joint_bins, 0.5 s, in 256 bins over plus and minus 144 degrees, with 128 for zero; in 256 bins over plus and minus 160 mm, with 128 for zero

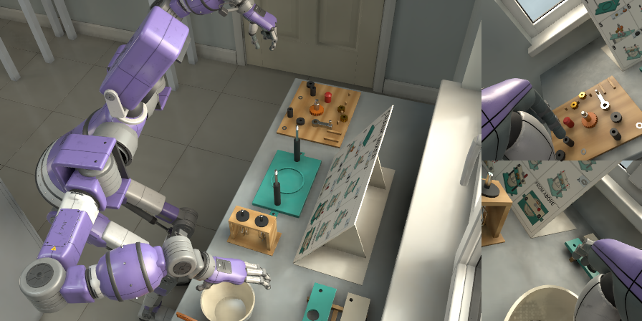R joints 124 94 -90 124 82 -53 13, 451 -341 95, 0 0 -100, 94 33 0, 96, tips 15 -36 106, 21 130 107, 4 130 108, -13 131 104. L joints 126 101 -61 116 96 -82 12, 402 428 252, 0 0 -100, -100 9 0, 18, tips 15 -24 124, 15 -70 125, 6 -43 74, -10 -40 66. Torso joints 306. Base. Camera 696 -943 1287, -20 63 -75, 98 20 -8

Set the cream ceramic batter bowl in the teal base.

130 131 127 126 132 128 122 255 128 128 128 128 128 128 128 128 128 128 128 128 128 128 128 128 128 128 128 48 128 128 128 128 128 128 128 128 128 128 128 128 126 128 128 128
